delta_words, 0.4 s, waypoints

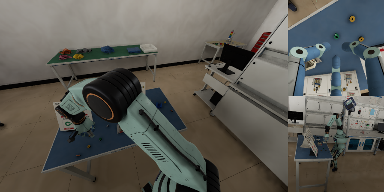R -338 588 288, 1 100 1, -76 0 65, 25, tips 0 -21 147, 18 11 147, -18 10 146. Base. Camera 748, 0 68 74, 100 0 0

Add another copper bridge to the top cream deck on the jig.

R left 81 down 37 near 61 cw 30 tipleft 1 close 1i500500500m500500500 B500500500
